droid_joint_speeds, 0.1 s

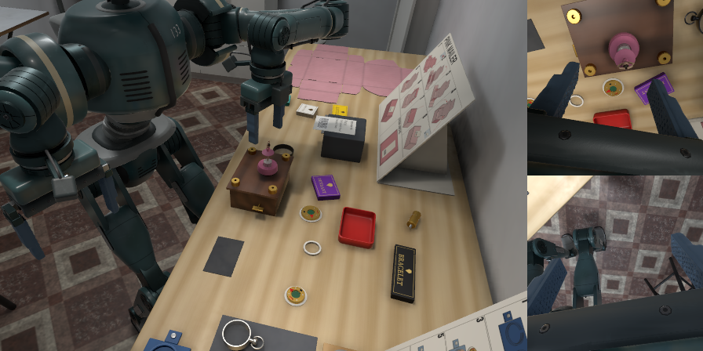R joints -10 115 22 121 -64 86 -143, 341 -339 219, 0 0 -100, 0 -100 0, 110. L joints 98 32 -80 116 -78 99 -94, 363 81 195, 0 -1 -100, 0 100 -1, 72. Torso joints 332. Base. Camera 804 -472 646, -48 60 -63, 77 64 2

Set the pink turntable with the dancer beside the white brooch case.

[-0.01, 0.01, 0.00, -0.01, 0.00, 0.00, 0.00, 0.00, -0.01, 0.15, 0.06, 0.34, 0.08, -0.01, 0.20, 0.35, 0.000, 0.000, 0.000, 0.00]
